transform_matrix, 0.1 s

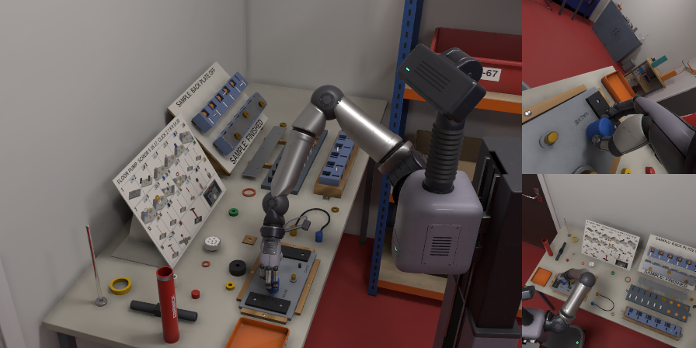R 413 -51 46, 0 0 -100, 14 99 0, 23, tips 13 21 104, 21 56 105, 5 57 105, -8 34 51. Base. Camera 400 1149 1126, 3 -85 -53, -100 -4 0
matrix: -0.990 0.142 0.001 0.413 0.142 0.990 0.004 -0.051 0.000 0.004 -1.000 0.046; gripper: 0.023; thumb: 0.013 0.021 0.104; index: 0.021 0.056 0.105; middle: 0.005 0.057 0.105; ring: -0.008 0.034 0.051
base: 0.000 0.000 0.000

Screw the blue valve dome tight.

matrix: -0.747 0.665 0.003 0.413 0.665 0.747 0.004 -0.051 0.001 0.005 -1.000 0.047; gripper: 0.009; thumb: 0.014 0.039 0.099; index: 0.019 0.047 0.103; middle: 0.005 0.049 0.102; ring: -0.008 0.034 0.049
